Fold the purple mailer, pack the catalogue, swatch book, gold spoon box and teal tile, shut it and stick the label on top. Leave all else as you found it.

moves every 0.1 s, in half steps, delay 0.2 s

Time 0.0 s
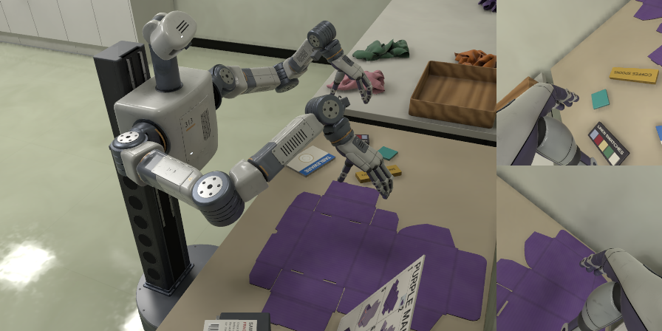C535 R560691497500600500589500455096t515488623i521606624m504606625r487607622l472604602e472671465 L570694619500600500411500545096t515512623i521394624m504394625r487393622l472396602e520702682

hold
R500496500 L500496500
R500488500e500488500 L500488500e500488500
R500476500e500476500 L500476500e498476500
R500464500e500464500 L500466500e498464500
R500456500e500456500 L500456500e500456500
R500446500e500450502 L500446500e504450499
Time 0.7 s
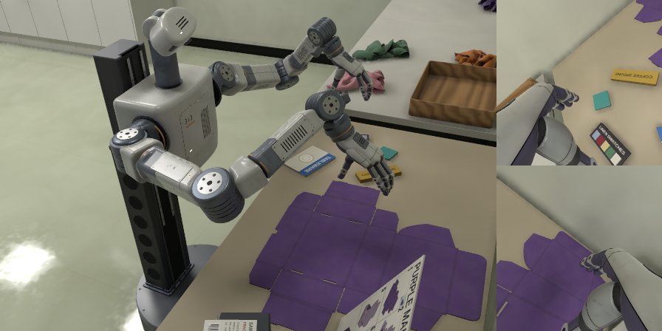C535 R560687497500600500589500455096t515488623i521606624m504606625r487607622l472604602e472669465 L571690619500600500411500545096t515512623i521394624m504394625r487393622l472396602e520700682

R500444500e500448502 L500444500e505450497
R500450500e500452500 L500452500e502454500
R500458500e500456500 L500456500e500456500
R500458500e500458500 L500458500e500456500
R500460500e500460500 L500460500e500460500
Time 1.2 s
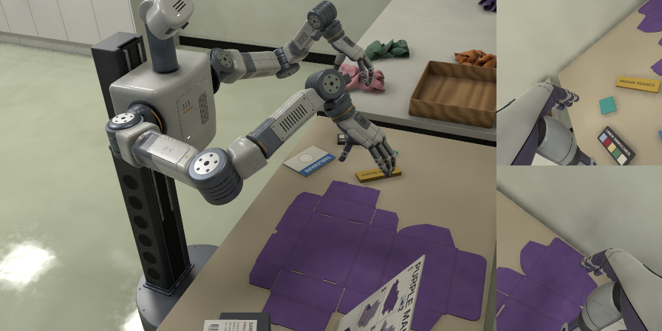C535 R560674497500600500589500455096t515488623i521606624m504606625r487607622l472604602e472656465 L570677619500600500411500545096t515512623i521394624m504394625r487393622l472396602e521687682

R500462500e500462500 L500462500e498462500
R500458500e500458500 L500458500e500458500
R500460500e500458500 L500458500e500458500
R500460500e500460500 L500460500e500460500
R500460500e500460500 L500460500e500460500
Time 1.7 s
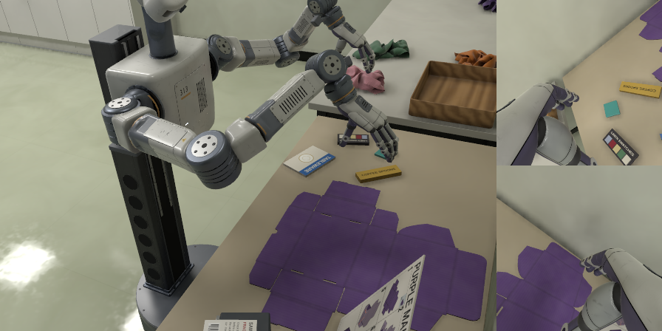C535 R560663497500600500589500455096t515488623i521606624m504606625r487607622l472604602e472645465 L570666619500600500411500545096t515512623i521394624m504394625r487393622l472396602e520676682

R500460500e500460500 L500462500e500460500
R500460500e500460500 L500460500e500460500
R500460500e500460500 L500460500e500460500
R500462500e500462500 L500462500e500460500
R500464500e500464500 L500464500e498464500
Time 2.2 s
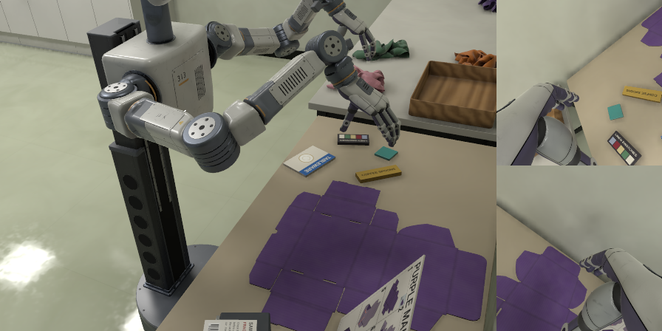C535 R560652497500600500589500455096t515488623i521606624m504606625r487607622l472604602e472635465 L570655619500600500411500545096t515512623i521394624m504394625r487393622l472396602e520666682

R500470500e500466498 L500470500e494466501
R500482500e498476498 L500482500e494476501
L500494500e497490503
hold
hold
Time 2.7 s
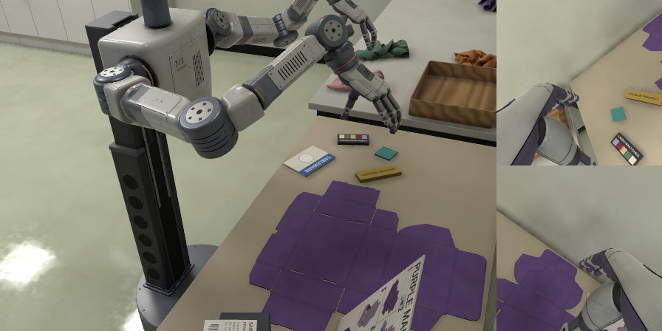C535 R559645497500600500589500455096t515488623i521606624m504606625r487607622l472604602e472626465 L570648619500600500411500545096t515512623i521394624m504394625r487393622l472396602e520657682

hold
hold
B500498498
B500488491
B500474481
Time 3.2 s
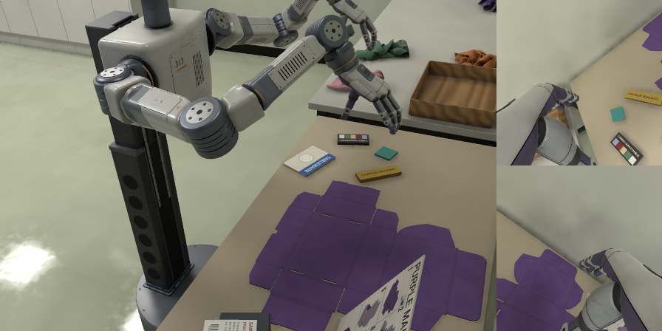C535 R560645497500600500589500455096t515488623i521606624m504606625r487607622l472604602e472626465 L570648619500600500411500545096t515512623i521394624m504394625r487393622l472396602e520657682

B500466475
B501469477
B501482487
hold
hold
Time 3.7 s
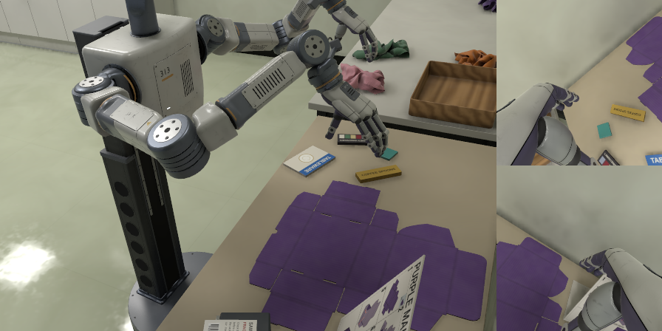C535 R546645473500600501586500449096t515488623i521606624m504606625r487607622l472604602e459626451 L566648595500600501414500551096t515512623i521394624m504394625r487393622l472396602e520657665

hold
hold
hold
hold
hold
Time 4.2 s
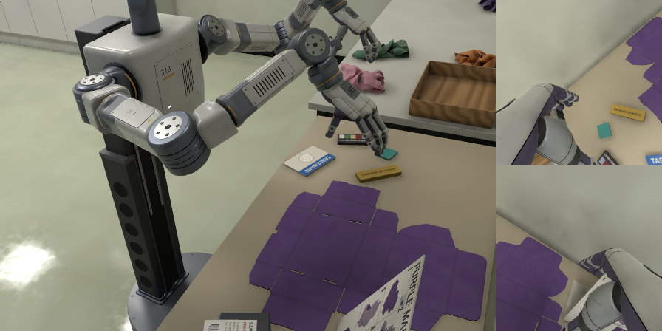C535 R548645476500600500586500449096t515488623i521606624m504606625r487607622l472604602e458626450 L567648597500600500414500551096t515512623i521394624m504394625r487393622l472396602e520656663

hold
hold
hold
E495503
E477512
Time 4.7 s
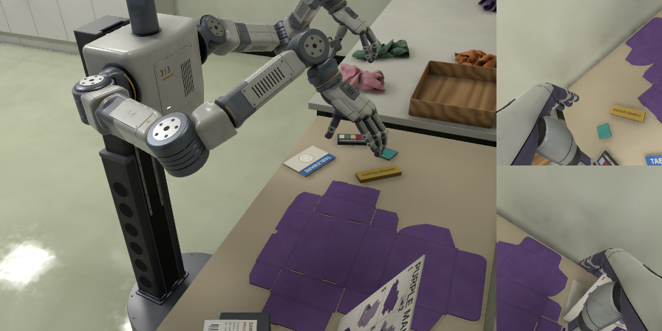C535 R548645476500600500586500449096t515488623i521606624m504606625r487607622l472604602e458626450 L567648597500600500414500551096t515512623i521394624m504394625r487393622l472396602e520656663

E454524
E441530
E450526
hold
hold
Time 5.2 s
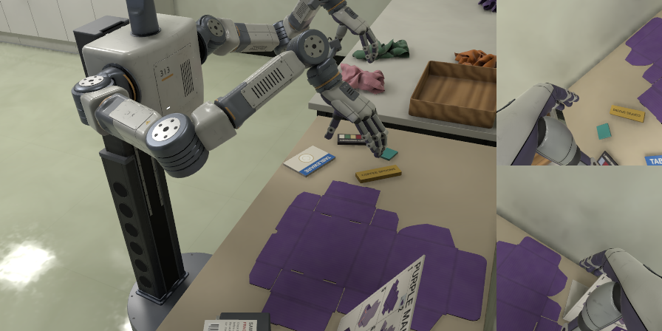C535 R547645476500600500586500449096t515488623i521606624m504606625r487607622l472604602e458626450 L567648597500600500414500551096t515512623i521394624m504394625r487393622l472396602e520656663

hold
hold
hold
hold
hold
hold
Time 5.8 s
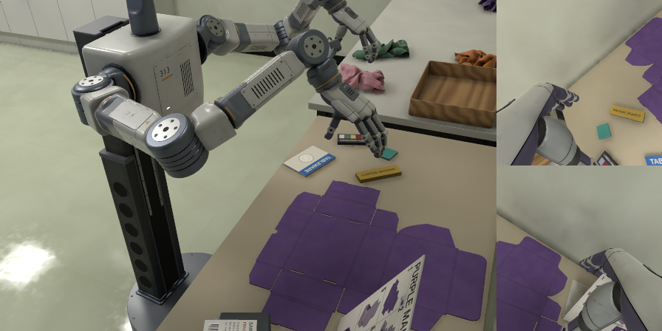C535 R547645476500600500586500449096t515488623i521606624m504606625r487607622l472604602e458626450 L567648596500600500414500551096t515512623i521394624m504394625r487393622l472396602e520656663

R500502504503498501500
R499506510507498500500
R500510516513496499500e494502494
R499512522518494499500e490504492
R497516530522494498500e490508492
R495518538530494499500e489514490
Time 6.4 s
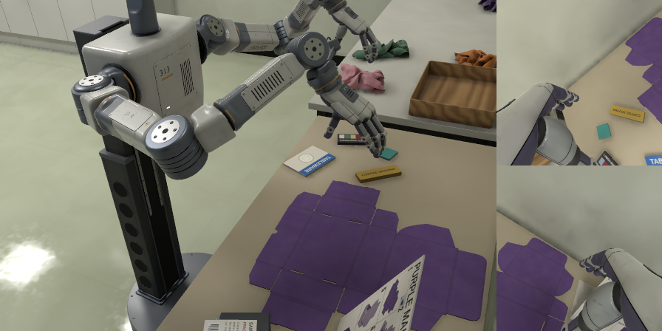C535 R547646478500600507587503451096t515488623i521606624m504606625r487607622l472604602e457626449 L567648597500600500414500551096t515512623i521394624m504394625r487393622l472396602e520656663

R495514543536492497500e482510485
R492512549540492497500e482512485
R488508554546494499500e482512485
R485502558551496500500e479514484 Le498496504
R483496561557496501500e477516481
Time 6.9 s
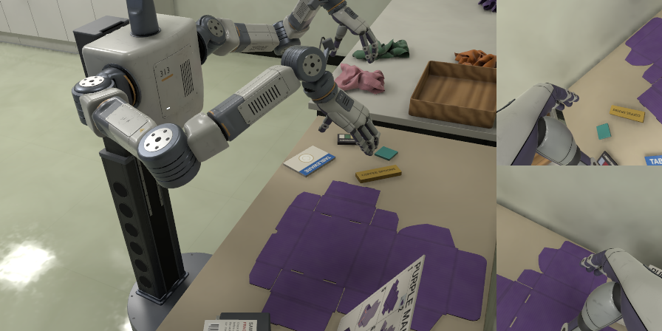C535 R546650491501593536590515460096t515488623i521606624m504606625r487607622l472604602e454629446 L567648596500600500414500551096t515512623i521394624m504394625r487393622l472396602e520657663

R480486561564498502500e472516480
R479472559569502503500e473518481
R478462553573506505500e470518481
R479450543577510508500e464520479
R482442529582514512500e465520481
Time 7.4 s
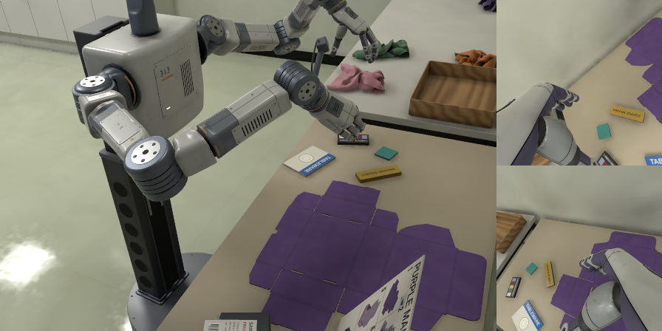C535 R541645508499560580590535475096t515488623i521606624m504606625r487607622l472604602e448633442 L567648596500600500414500551096t515512623i521394624m504394625r487393622l472396602e520656663

R487434513584516515500e466522483
R492430495586520519500e461518481
R499432475588524522500e459522482
R506436455590526526500e458522483
R511448436590530530500e459520485
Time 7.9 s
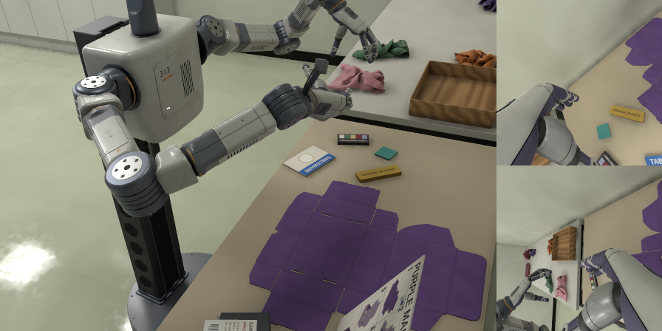C535 R538626513511490599581558497096t515488623i521606624m504606625r487607622l472604602e439638437 L567648596500600500414500551096t515512623i521394624m504394625r487393622l472396602e520656663

R515462416590532535500e453516484
R518482401590534537500e458518488
R519504391587536541500e456518489
R518528385586538547500e453512488
R512552383582538549500
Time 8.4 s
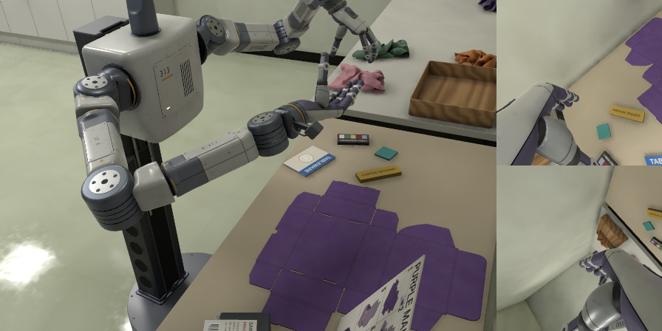C535 R543613491548432555565570529096t515488623i521606624m504606625r487607622l472604602e427642433 L567648596500600500414500551096t515512623i521394624m504394625r487393622l472396602e520656664

R503574387579538551500
R492594396577538552500e456510493
R480610407574538554500e457512495
R467624422570538556500e457508495
R455628436565534555500e459508497
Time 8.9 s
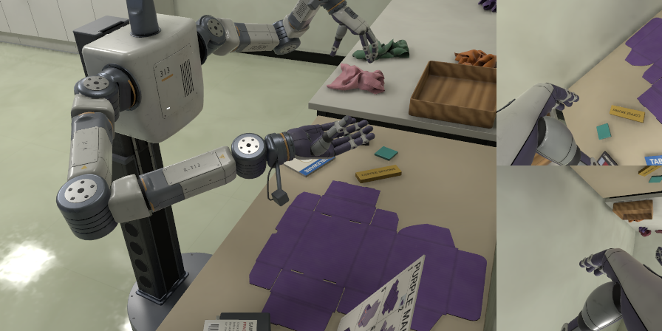C535 R545632459585449483550563560096t515488623i521606624m504606625r487607622l472604602e415645430 L567648596500600500414500551096t515512623i521394624m504394625r487393622l472396602e520656664

R444628452560532555500e461504497
R432626468556530555500e464500498
R424620485553530554500e467500499
R419610497548528553500e469502500
R418594507543522549500e472500500
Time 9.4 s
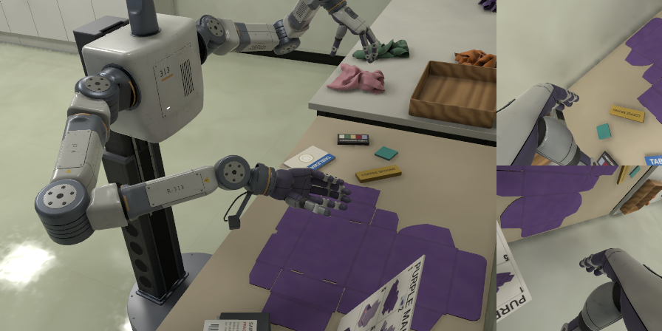C535 R531668444582515445543547577096t515488623i521606624m504606625r487607622l472604602e405646429 L567648596500600500414500551096t515512623i521394624m504394625r487393622l472396602e520656664

R417584512539520546500
R420572517535518544500
R425558523531516540500
R432548522528514535500
R441538521522510529500
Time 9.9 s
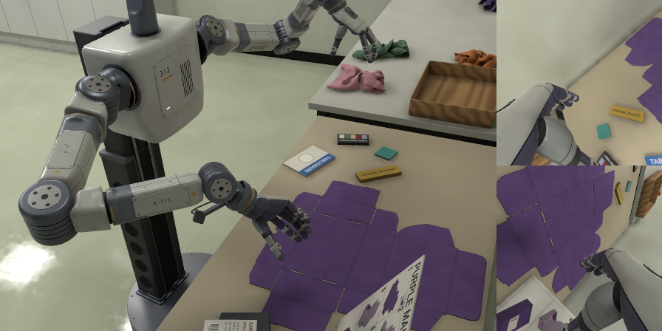C535 R508693447554565446541536584096t515488623i521606624m504606625r487607622l472604602e397646429 L567648596500600500414500551096t515512623i521394624m504394625r487393622l472396602e520656664

R448528519519508524500
R459520517514506520500
R472514512511504514500
R483508507506502510500
hold
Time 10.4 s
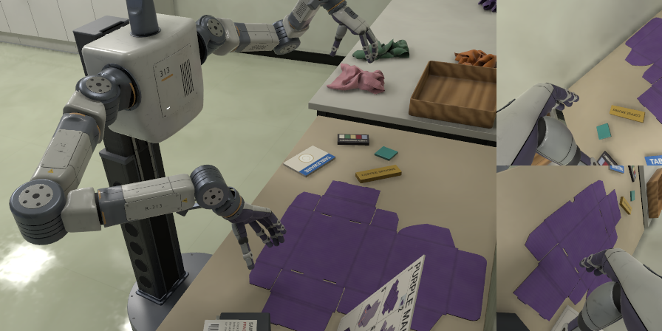C535 R493702452533583456540530587096t515488623i521606624m504606625r487607622l472604602e393646430 L567648596500600500414500551096t515512623i521394624m504394625r487393622l472396602e520656664

R498500501
hold
hold
R500504500t500502501i500498501m500498500r500498500l500498501 L503512486502512496500t500498501i500502501m500502500r500502500l500502501e498496504
R500508500t500512501i500488501m500488500r500488500l500491505 L507526473506522494500t500489501i500512501m500512500r500512500l500509505e497494507
R502510499t500511501 L509534464508526493500r500512500e500502500
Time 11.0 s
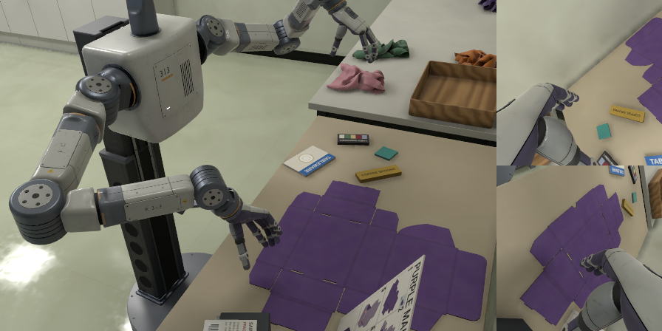C535 R491703453530585457540530587096t515488623i521606624m504606625r487607622l472604602e392646430 L567648596500600500414500552096t515512623i521394624m504394625r487393622l472396602e520656664

R502512499t500513500i500488500m500488500r500489500 L510536459507528491500t500486500i500512500m500512500r500512500
R500512500t500511500i500489500m500488500r500488500l501489503 L511540456505528492500t500488500i500511500m500512500r500512500l501511503
R500512500t500513500i500488500m500488500r500488500l501489502 L510540459506528494500t500487500i500512500m500512500r500512500l501511502
R500512500t500514500i500488500m500488500r500488500l500488501 L509540460508526493500t500486500i500512500m500512500r500512500l500512501
R500512500t500512500i500489500m500488500r500488500l500491499 L510538462507526491500t500487500i500511500m500512500r500512500l500509499
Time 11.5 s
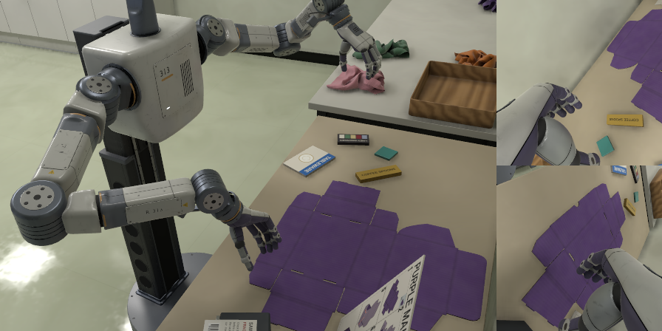C535 R492705453530585457540530587068t515505624i521588626m504589625r488589622l473590609e393646430 L569658586507600505430501571068t515494624i521412626m504411625r488411622l473410609e521658662

R500512500t500510500i500488500m500488500r500488500l499490499 L509540460507528491500t500489500i500512500m500512500r500512500l499510499
R500512500t500509500i500495500m500490500r500490500l500495500 L510540462507528491500t500491500i500505500m500510500r500507500l500505500
R500512500t500502500i500494500m500495500r500495500l500494500 L512540461507528491500t500498500i500506500m500505500r500505500l500506500
R500512500t500502500m500497500r500497500 L510540462506526494500t500498500m500503500r500503500
R500512500t500502500l500497500 L510542462506526494500t500498499i500504499l500503500
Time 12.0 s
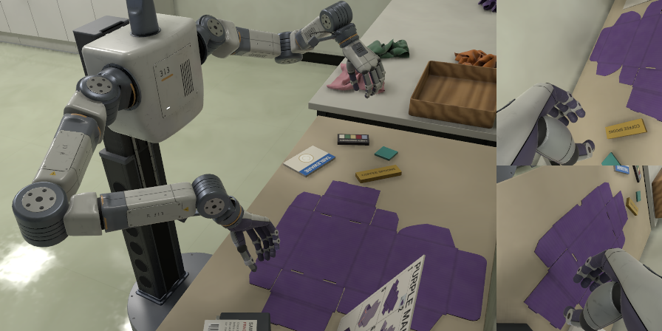C535 R492709453530585457540530587035t515522624i521572626m504571625r488572622l472575609e393647430 L572668576516598509450500586034t515477624i521428626m504429625r488427622l472425609e523663656

R500512500t501514497i500493498m500495499 L510540462507526491500t501487497i500507498m500504499
R500510500t500505499i500497499m500498499 L510540462507528491500t500497500i500502500m500501500
R500510500t500499500i500501500m500501500 L510540462507528491500t501491498i500505499m500503499
R500512500 L510542462506528494500t499506501i500496501m500498500
R500512500m500502501 L509542464508526493500t499505501
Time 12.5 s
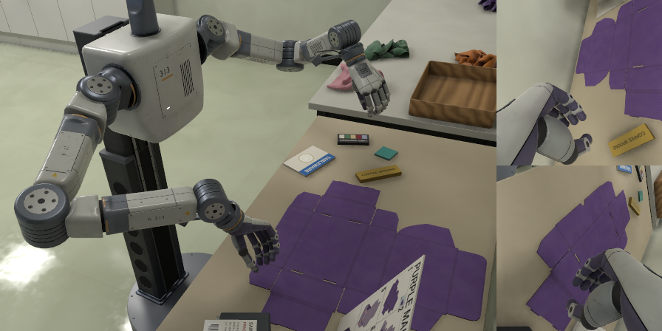C535 R492712453530585457540530587022t516530623i521565624m504567625r488570622l472572609e393649430 L575679566525596510472497596023t516471623i521434625m504432625r488430622l472428609e525668649

R499512498 L509542464507526491500
R499512498 L509542464507528491500
R500512500 L509544464505528492500
R501510502 L507544465506528494500
R500512500 L508544467508526493500
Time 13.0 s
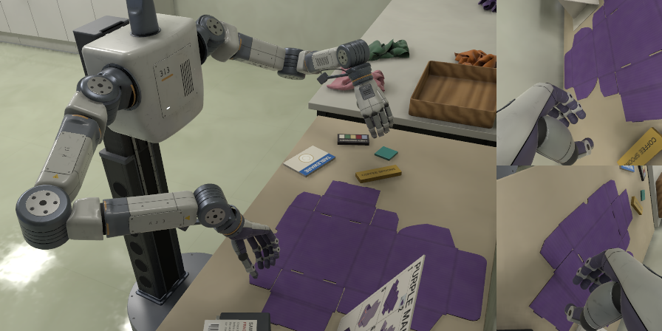C535 R492715453530585457540530587030t515524624i521569625m504570626r488570622l472572609e393650430 L578690556534594509497492600030t515475624i521431625m504430625r488430622l472428609e526672642

R500512500 L508542467507526491500
R500512500 L508544467507528491500
R500510500 L508544467505528492500
R500512500 L509546469506526494500
R500512500 L508548470508526493500
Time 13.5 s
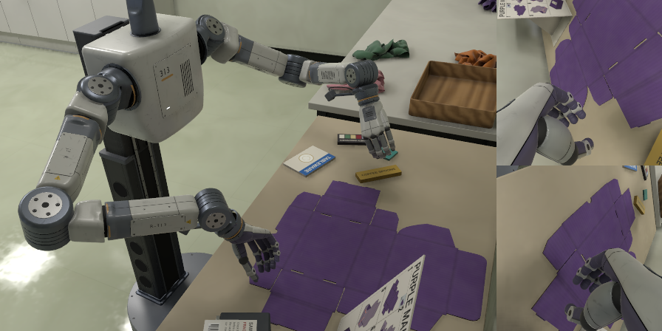C535 R492718453530585457540530587030t515524624i521569625m504570626r488570622l472572609e394651430 L581701547542591505521485597030t515475624i521431625m504430625r488430622l472428609e528675634

R500512500 L506548471507528491500
R500512500 L505550474507528491500
R500512500 L506550478507528491500
R500510500 L505550481508526493500
R500508500 L505544488506526494500
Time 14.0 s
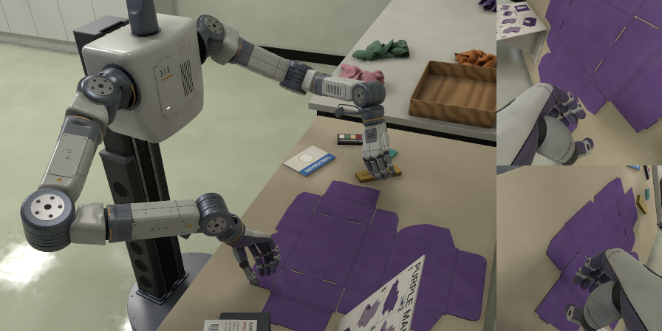C535 R492721453530585457540530587030t515524624i521569625m504570626r488570622l472572609e394652431 L583714540548588500543477587030t515475624i521431625m504430625r488430622l472428609e528678626

R500508500 L501536495506526494500
L499522498504516495500
hold
hold
hold
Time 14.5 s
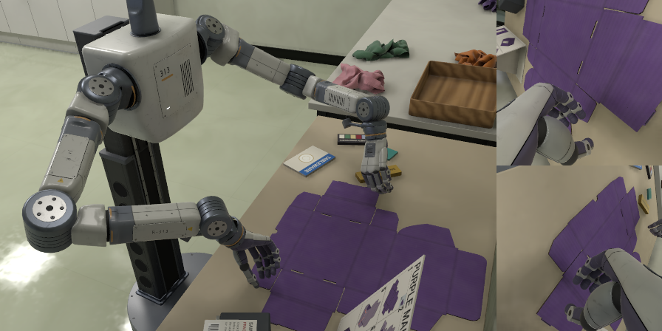C535 R492723453530585457540530587030t515524624i521569625m504570626r488570622l472572609e394653431 L584723537552585494557471577030t515475624i521431625m504430625r488430622l472428609e528679622

R499520498 L505520497
R500540496 L509540492
R500546496 L508546490
R501540497 L508540493
R500542500 L503540498
R501540502 L499538498
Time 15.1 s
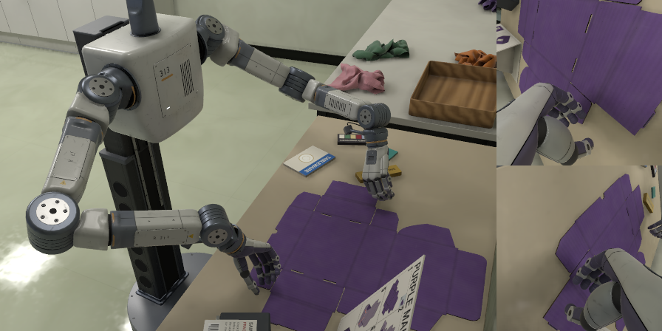C535 R492729452530585457540530587030t515524624i521569625m504570626r488570622l472572609e395655432 L585729536552585494557471577030t515475624i521431625m504430625r488430622l472428609e527681619

R508526505 L491526496
R512508509 L482510492
R499504514i500504501 L477506500
R478504522i500506502 L475506508i501495501
R453504535i501507502 L466504518
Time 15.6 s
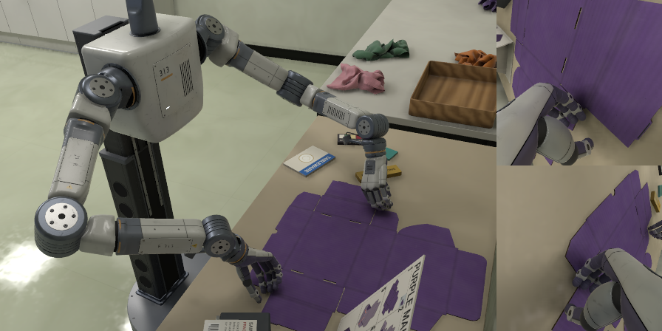C535 R493736453531585457540530587028t515524624i521565624m504570626r488570622l472572609e398659433 L584736535552585494557471577028t515475624i520435624m504430625r488430622l472428609e526683618

R435504548i501508502 L454504525i501493502
R429504556i502509502 L452504529
R433504556 L456506531i501492502
R447506548i502510502 L465506528
R463506536 L474508523i502492501
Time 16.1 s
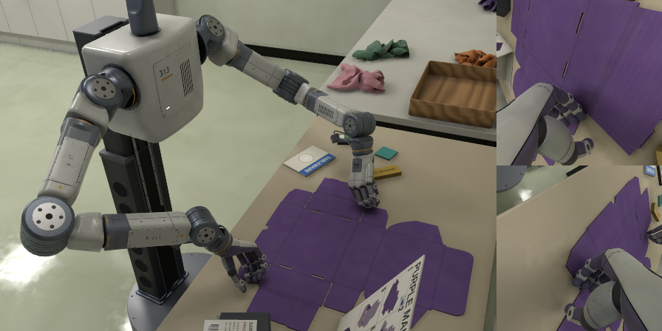C535 R481736463531585457540530587029t515524624i520566625m504570626r488570622l472572609e389658433 L575736539552585494557471577029t515476624i521433625m504430625r488430622l472428609e523685627

R478506522i502510501 L485508514
R491506508i502511501 Li502492501
Ri502512501
hold
R502502499504502502500i501507501r500498500l500497500 L495506496502500503500t500495500i501500501m500504500r500505500l500505500
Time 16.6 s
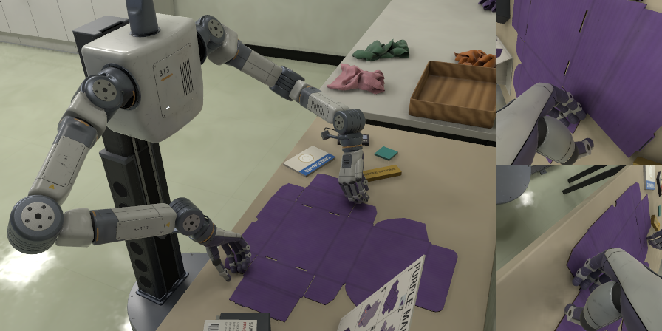C535 R473736470531585457540529587029t515524624i521567625m504570626r488570622l472572609e384657434 L569736543552585493557471577030t515476624i521432625m504430625r488430622l472428609e520685633

R520486490515502505500t501509498i500499500m500497499 L485494471501498513500i500503500
R543466479526502508500t502522494i499491498m500493498r500498500 L472480442502494522500i500503500m500504500r500505500l500505500
R571458467530504508500t503534487i499482495m500490496 L463474415500492528500t500496500i500504500m500504500r500505500l500505500
R586466461531504509500t503529488i499482495m500490497 L461478402500490528500t500496500m500504500r500505500l500505500
R592476459533504508500t498484506i500507503m500503502e574510496 L456484398500490528500t500496500i500504500m500504500r500505500l500505500
